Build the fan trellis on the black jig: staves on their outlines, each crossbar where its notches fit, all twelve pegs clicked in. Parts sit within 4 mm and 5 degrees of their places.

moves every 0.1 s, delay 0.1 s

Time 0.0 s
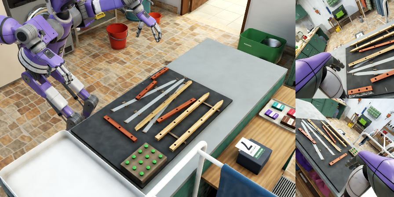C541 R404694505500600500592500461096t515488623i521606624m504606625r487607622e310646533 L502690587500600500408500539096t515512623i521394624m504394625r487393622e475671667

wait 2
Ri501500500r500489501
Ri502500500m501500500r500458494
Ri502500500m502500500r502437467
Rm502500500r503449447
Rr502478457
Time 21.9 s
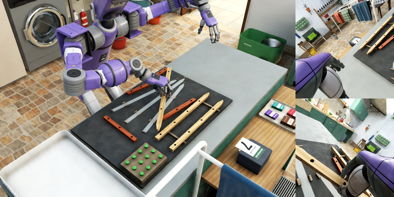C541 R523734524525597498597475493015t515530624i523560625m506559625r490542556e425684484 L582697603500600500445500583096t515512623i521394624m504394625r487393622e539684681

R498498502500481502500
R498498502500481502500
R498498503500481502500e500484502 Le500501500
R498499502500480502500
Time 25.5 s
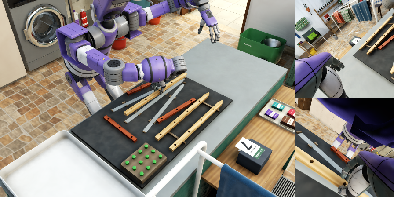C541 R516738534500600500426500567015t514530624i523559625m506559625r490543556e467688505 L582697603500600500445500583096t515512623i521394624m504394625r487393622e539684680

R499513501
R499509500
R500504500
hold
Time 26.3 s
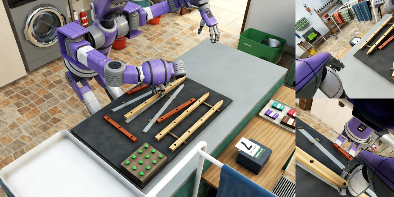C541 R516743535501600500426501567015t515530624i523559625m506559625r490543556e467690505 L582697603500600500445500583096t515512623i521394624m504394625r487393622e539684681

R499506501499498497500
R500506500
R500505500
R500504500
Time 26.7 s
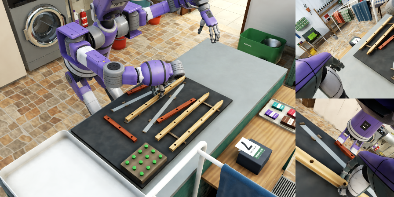C541 R516746535504600499424504565015t515530624i523559625m506559625r490543556e466691504 L582697603500600500445500583096t515512623i521394624m504394625r487393622e539684681

R500503499
R500504499
Rm500489495
hold
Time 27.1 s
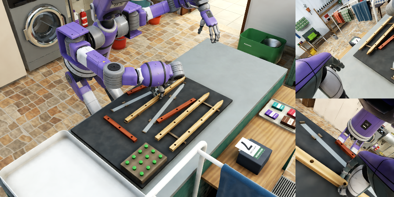C541 R515747535504600499425504566015t515530624i523559625m506559625r490543556e466692504 L582697603500600500445500583096t515512623i521394624m504394625r487393622e539684681

hold
R500500500t501510498i499495499m500495498
R500499499t499500500i500499500m499500500
R500498499t500499500i500501500m499501500
Rt500499500i500502500m500502500
R501498500t500498500i500502500m500502500
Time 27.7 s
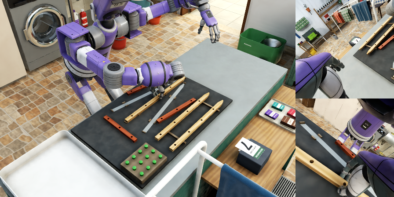C541 R515747535504600499425504566018t514528625i523561626m506561625r490543556e466692504 L582697603500600500445500583096t515512623i521394624m504394625r487393622e539684681

R501497500t500498500i500503500m500502500
R500491500t500494500i500508500m500508500r500499504
R500486500500502500500t501496500r500499505
R500485500500506500500r500499505
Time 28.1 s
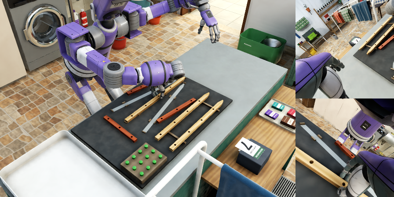C541 R516744535504600499425504566028t514524625i523567626m506567625r490542558e465690504 L582697603500600500445500583096t515512623i521394624m504394625r487393622e539684681

R500488501500511500500r500499505
R500487500500515500500r500499505e490492492
R501486498501518500500r500499504e489490491
R504486495501519500500
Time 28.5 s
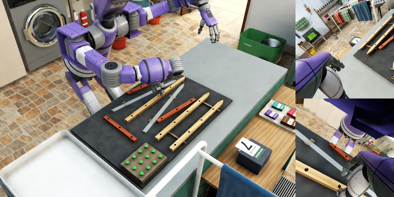C541 R516738535504600498437504578032t515523625i523570626m506570625r490541565e462687501 L582697603500600500445500583096t515512623i521394624m504394625r487393622e539684681

R507488493501519500500t500501500
R509491491500520500500
R510494490500519501500
R511497488500520500500
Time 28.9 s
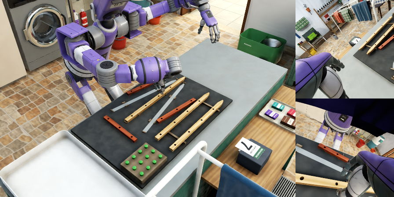C541 R518734532503600498458503591032t515523625i523570626m506570625r490541566e460686499 L582697603500600500445500583096t515512623i521394624m504394625r487393622e539684681

R511499488501519500500
R510500488501519500500e493498495
R511500488500519500500
R511500488500519500500
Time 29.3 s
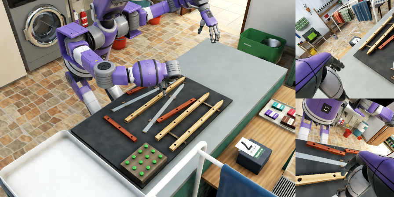C541 R523733527501600498490502599031t515523625i523570626m506570625r490541566e457685497 L582697603500600500445500583096t515512623i521394624m504394625r487393622e539684680

R511500488500519500500
R511500488500520500500
R511500488500520499500
R511500489500519499500e493496496
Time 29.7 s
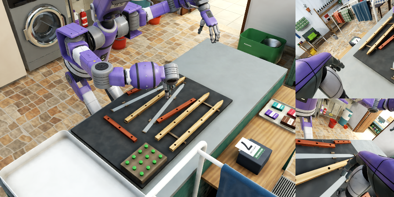C541 R528733522500600498518502598031t515523625i523570626m506570625r490541566e454685495 L582697603500600500445500583096t515512623i521394624m504394625r487393622e539684680

R511500488500520500500
R512500488500520500500
R511500488500519499500
R511500487500519499500
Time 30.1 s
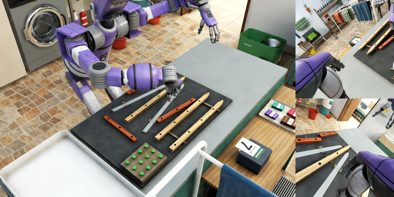C541 R533733517500600498546502589031t515523625i523570626m506570625r490541566e452684494 L582697603500600500445500583096t515512623i521394624m504394625r487393622e539684681

R511500488500519500500
R512500488500520500500e496493499
R511500488500519499500e495493498
R511500488500519499500e498492499
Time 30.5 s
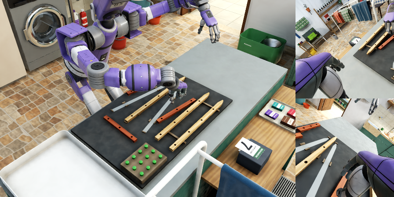C541 R538733512499600498569502572031t515523625i523570626m506570625r490541566e451682493 L582697603500600500445500583096t515512623i521394624m504394625r487393622e539684681

R511500489501519500500e498494500
R512498489500520499500
R511501488500520500500
R511500488500519499500
